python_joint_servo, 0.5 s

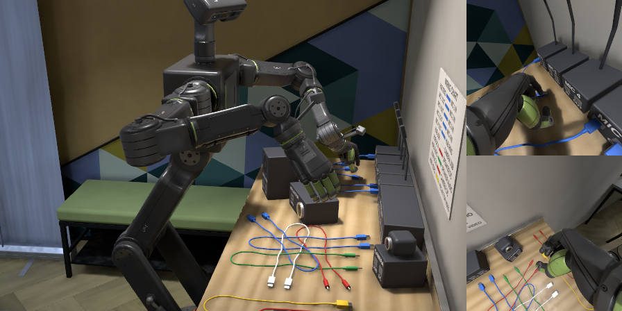R joints 93 96 -82 126 -108 71 -82, 417 -393 290, 29 46 -84, 60 -77 -22, 19, tips 15 30 125, 21 64 125, 4 64 125, -12 65 122, -27 67 109. L joints 81 45 -115 106 -145 92 -17, 501 305 66, 39 2 -92, -16 -98 -9, 16, tips 17 -25 106, 17 -69 108, 7 -43 74, -10 -40 66, -21 -39 59. Torso joints 461. Base. Camera 443 -1562 794, -20 92 -35, 98 21 0
right.servo_j([1.628, 1.675, -1.433, 2.202, -1.882, 1.242, -1.424])
right.gripper.move(0.019)
right.move_thumb(0.015, 0.030, 0.125)
right.move_index(0.021, 0.064, 0.125)
right.move_middle(0.004, 0.064, 0.125)
right.move_ring(-0.012, 0.065, 0.122)
right.move_little(-0.027, 0.067, 0.109)
left.servo_j([1.406, 0.781, -1.998, 1.845, -2.523, 1.606, -0.301])
left.gripper.move(0.016)
left.move_thumb(0.017, -0.025, 0.106)
left.move_index(0.017, -0.069, 0.108)
left.move_middle(0.007, -0.043, 0.074)
left.move_ring(-0.010, -0.040, 0.066)
left.move_little(-0.021, -0.039, 0.059)
torso.move(0.461)
base.move(0.000, 0.000, 0.000)

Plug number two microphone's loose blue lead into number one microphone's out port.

right.servo_j([1.627, 1.672, -1.435, 2.195, -1.882, 1.240, -1.426])
right.gripper.move(0.020)
right.move_little(-0.028, 0.067, 0.109)
left.servo_j([1.423, 1.139, -2.114, 1.925, -2.793, 1.158, -0.476])
left.gripper.move(0.017)
left.move_index(0.017, -0.068, 0.108)
